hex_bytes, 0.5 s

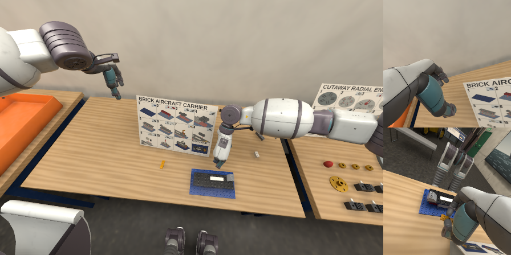R 145 654 267, 3 100 2, -45 3 -89, 2, tips 24 41 134, 27 71 135, 9 56 79. L -321 384 482, 0 100 0, 24 0 -97, 69, tips 21 -13 153, 30 -103 155, 6 -102 154. Base. Camera 735, 0 81 58, 100 0 0

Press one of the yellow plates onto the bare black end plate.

5ABC9476A89A891527FFF8008008008008008008008008008008008008008008006D0800800800800800800800800800800800800
